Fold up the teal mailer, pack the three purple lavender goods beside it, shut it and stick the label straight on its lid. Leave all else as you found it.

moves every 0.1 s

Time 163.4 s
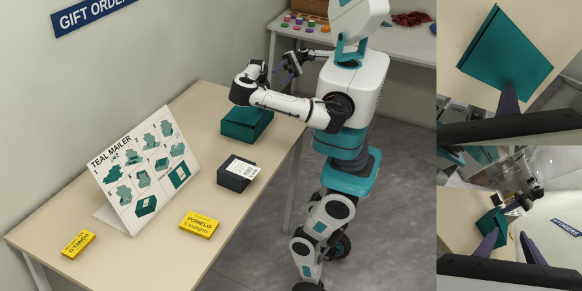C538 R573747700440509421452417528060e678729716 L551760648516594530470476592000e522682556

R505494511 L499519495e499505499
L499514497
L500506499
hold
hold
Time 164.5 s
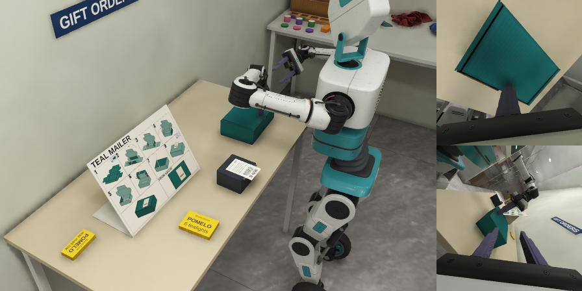C538 R574746702440509420450418528060e677728717 L550764647516594530470475592000e522683556

L500491499
L498480495499501500540
L491476478498507504540
L483479457496514508540
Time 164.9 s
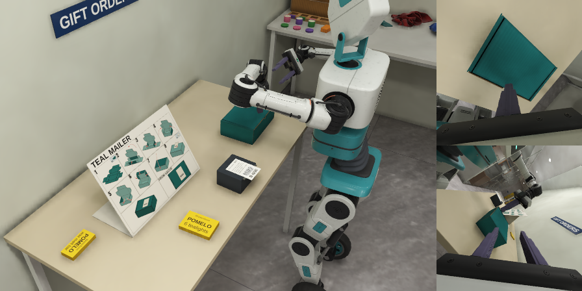C538 R574746702440509420450418528060e677728717 L548757640514595527477477595000e522680552

L478486445495518511540
L475492441494519512540e503490456
L474495441493520512540e506491457
L474495441493520512528e508495456
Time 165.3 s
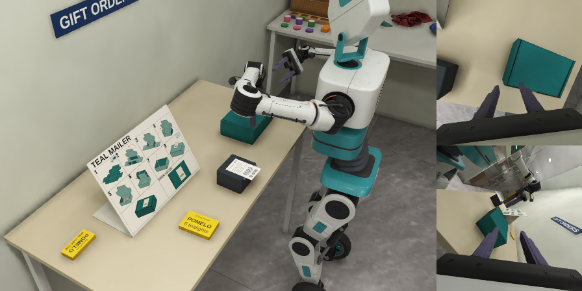C538 R574746702440509420450418528060e677728717 L538753618504598518505482598055e523676533

L474495441493520512500e511497454
L474495440493520512500
L473495441493520513500
L475495445493518512500
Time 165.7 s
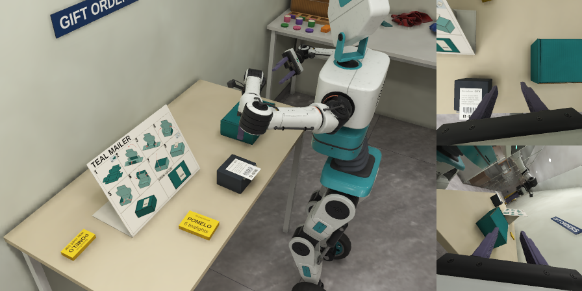C538 R574746702440509420450418528060e677728717 L525751589488599510540496592064e529677511

L485497466495511507500
L494499488
hold
hold
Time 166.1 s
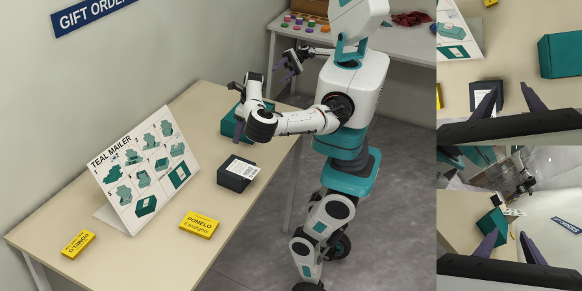C538 R574746702440509420450418528060e677728717 L523750584485599508546500589064e532679503

B499500501
B494500509
B486500525
R500499499 B476499542
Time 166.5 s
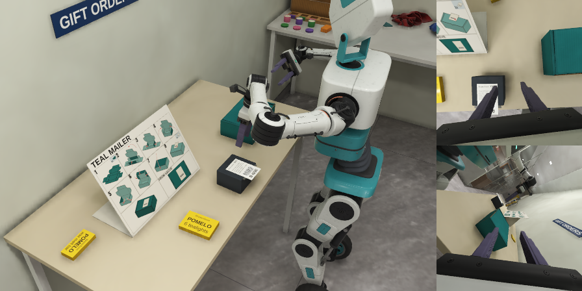C538 R572747697444509417449418526060e676728717 L527750576485599506541501591064e538679499

L502499498 B468498555
L502499498 B462498563
R500500499 B461498566
R500500499 B462498563
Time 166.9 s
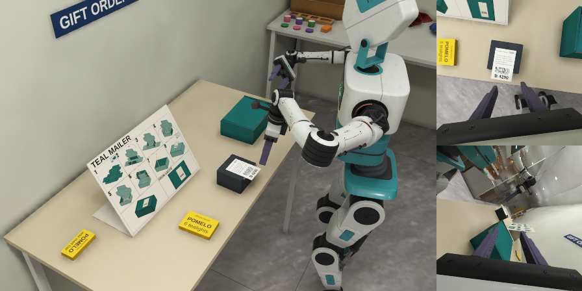C538 R568746676461509408445418515060e666728716 L547750549483599504523500597064e571679477

R500500500500500499500 B467498556
B474499544
B484499529
R499501502 L498501501 B494500512
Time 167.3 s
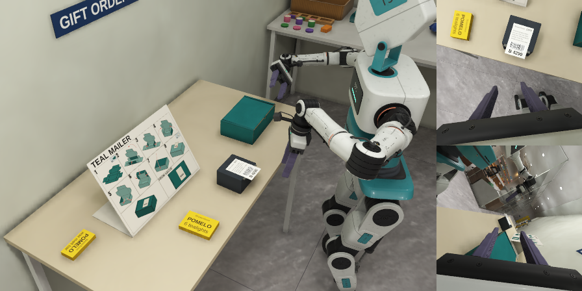C538 R568746663472510404443418508060e659728715 L562750535483598502511500599064e598679464

L498501502
hold
hold
R501500500
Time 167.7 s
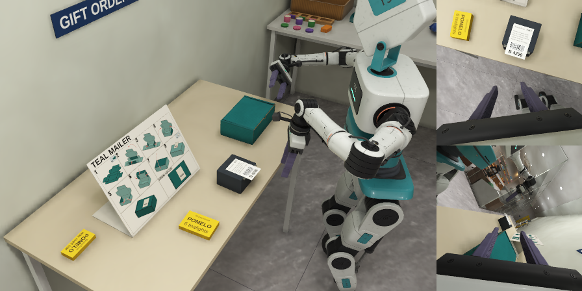C538 R567746664472510404443418509060e659728715 L561750536483599501511500599064e598679464

hold
hold
hold
L492498504508488501476
L484496508515476503500
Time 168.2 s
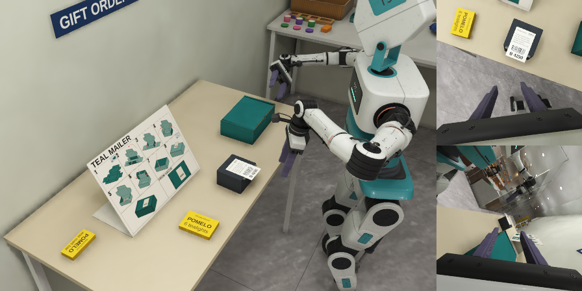C538 R567746664472509404443418509060e659728715 L559750537481598507499493600064e599680463

L481496508518472504500
L481496508518472504500
L481495509518472504500
L480496509518472504500
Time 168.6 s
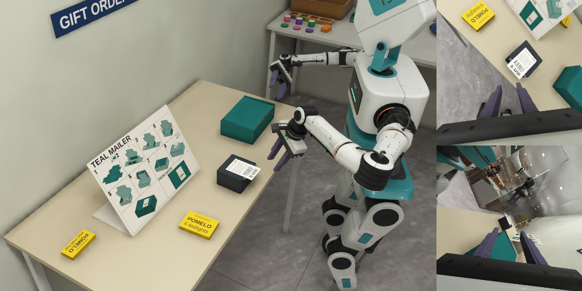C538 R567746664472510404443418509060e659728715 L550748541470593522459466585040e604684459

L480498508518472504500e510506492
L479503507518473503500
L479515507516475503500
L481526506514478503500
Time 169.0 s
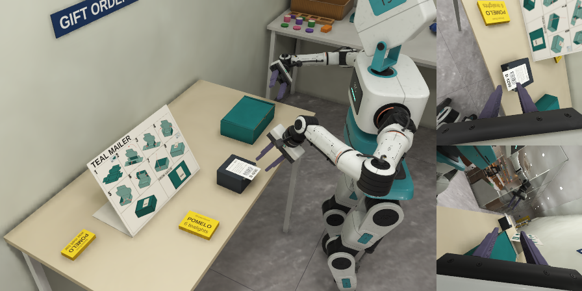C538 R567746664472510404443418509060e659728715 L541752544455584530434446552040e605688457

L489519505509487502500
L497507502
hold
hold
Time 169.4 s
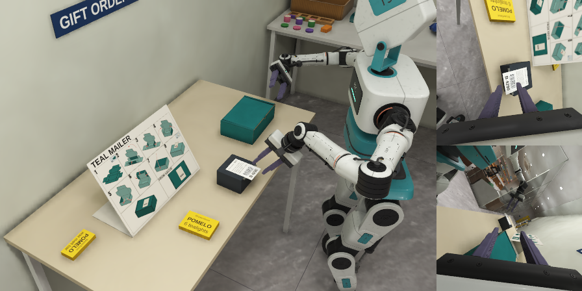C538 R567746664472510404443418509060e659728715 L539755545452582531431443544040e605690457

L495514504
L491527508500499500500
L490526508
L491517506500500501490
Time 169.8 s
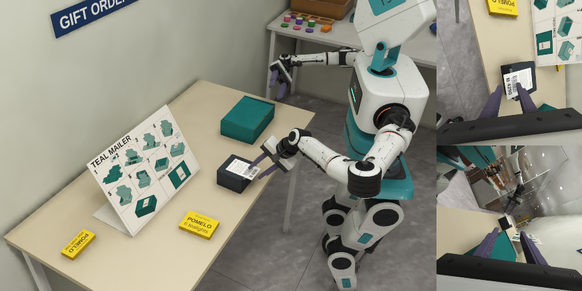C538 R567746664472510404443418509060e659728715 L536764547452582530430443543040e600693460

L492509505e490499508
L492502505500500500460
L494495504
L496491502
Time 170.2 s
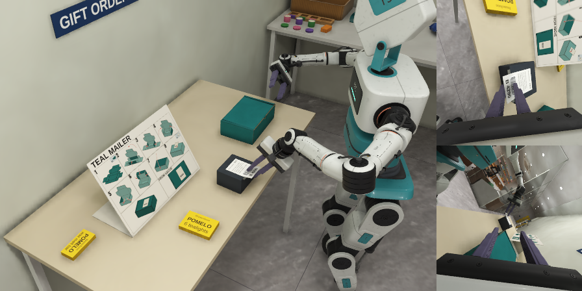C538 R567746664472510404443418509060e659728714 L534765549452582530430443544012e596692463

L496488502
L497497501
L500499500
L500498500
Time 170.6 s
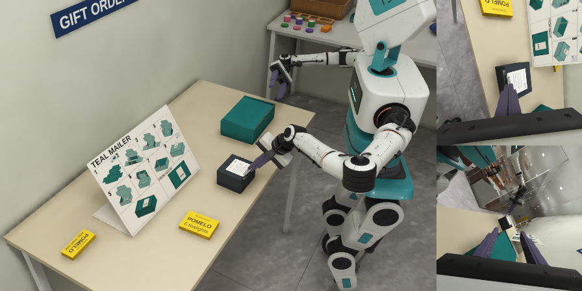C538 R567746664472510404443418509060e659728714 L532761550451582530431443543000e596691463

L500498500
hold
hold
L499491500
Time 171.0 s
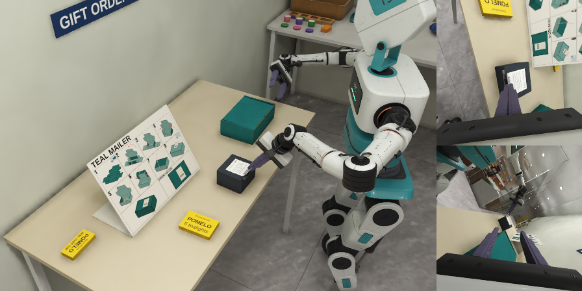C538 R567746664472509404443418509060e659728715 L532761550451582530431443543000e596690463

L499483501
L498479502
L496479503
L493480504
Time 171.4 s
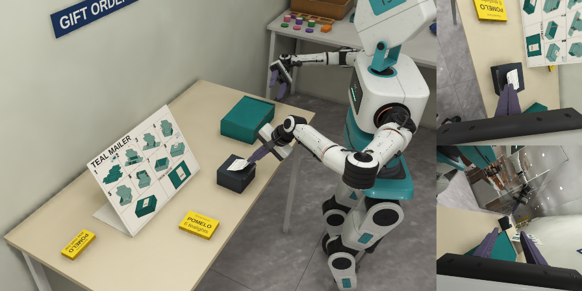C538 R567746664472510404443418509060e659728715 L531752551451582530431443544000e596688463

L492478505
L493466504e499484504
L495455503
L498468501
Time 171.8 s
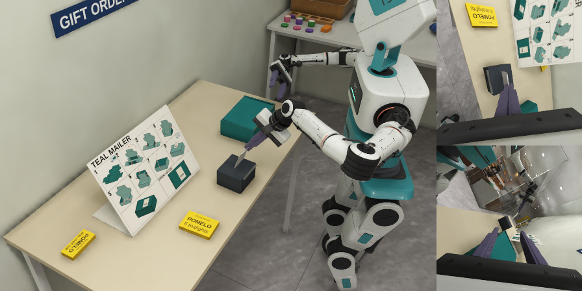C538 R567746664472509404443418509060e659728715 L528736552451582531431443543000e596682465

L499489500
hold
hold
hold
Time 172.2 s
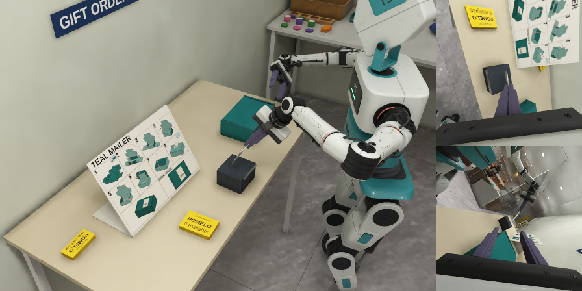C538 R567746664472510404443418509060e659728715 L528735552451582530431443543000e596681465

hold
L500501500
hold
hold
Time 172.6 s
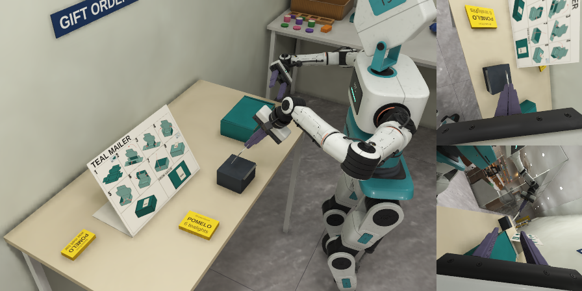C538 R567746664472510404443418509060e659728715 L528736552451582530431443543000e596681465

hold
B502500496
B507500483
B513500467
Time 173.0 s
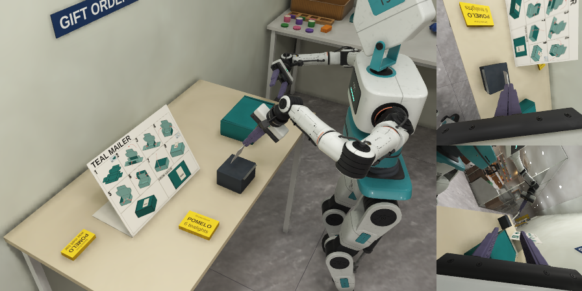C538 R568746667469510405443418510060e661728715 L525735557452582532432442546000e592681467

R500501501 L498501502 B519499452
B524498441
R500500502 L499500502 B526498435
B526499435
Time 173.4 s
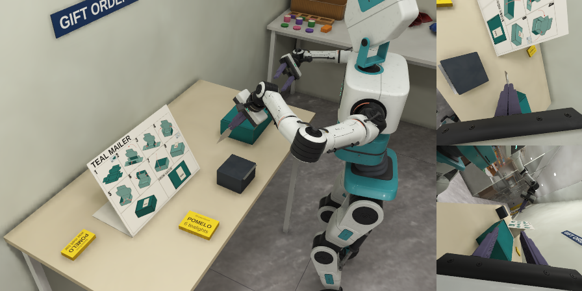C538 R575746686452510413446418521060e674728716 L513736585459582540441443557000e564681483

B523499441
B519499452
R500500499 B513499466
L501500499 B506500483
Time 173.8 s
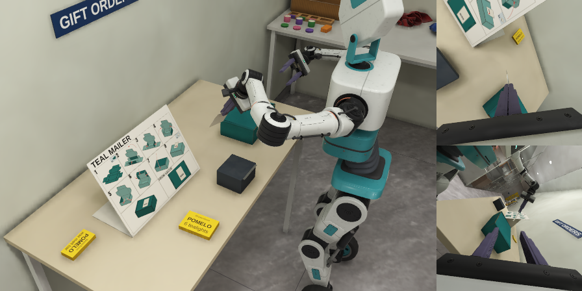C538 R582746698441509420449418528060e685728714 L507736607465582545449443565000e542681501

L501500498
R500499498 L501499497
hold
hold
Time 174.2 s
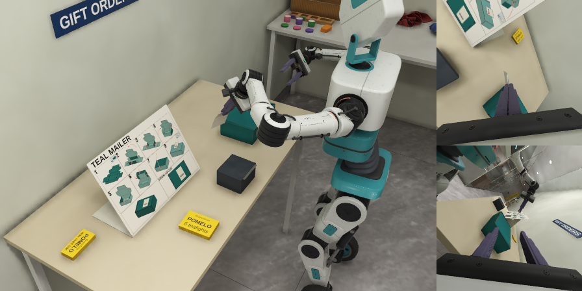C538 R582746698441510420449418528060e686728714 L507736606465582545449443565000e541681501

hold
hold
L510500520499496499500
L520501541498491498500
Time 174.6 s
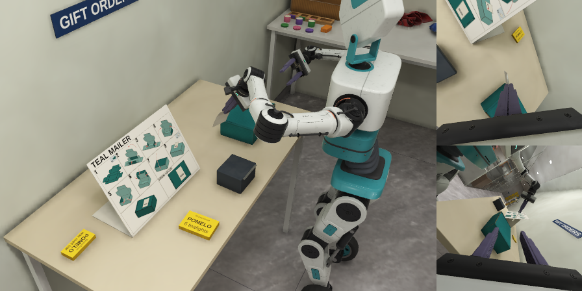C538 R582746697441510420449418527060e686728714 L510736612464583543446444563000e540679505

L524501551498489498500
L524501550498489498500e488480565
L524501548498490498500e495482567
L524500548499490498500e501487566
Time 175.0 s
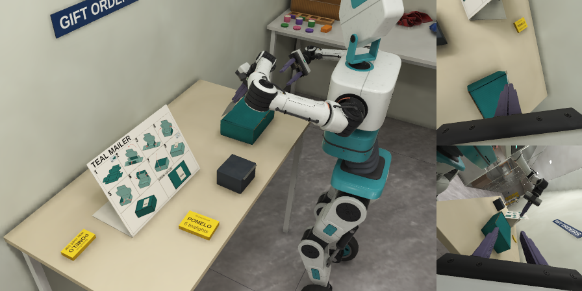C538 R582746698441510420449418527060e686728714 L521736633460585534435448555000e534671534

L524501549499490497500e506491565
L524501549498490497500
L524501548498490498500
L523501545499490499500
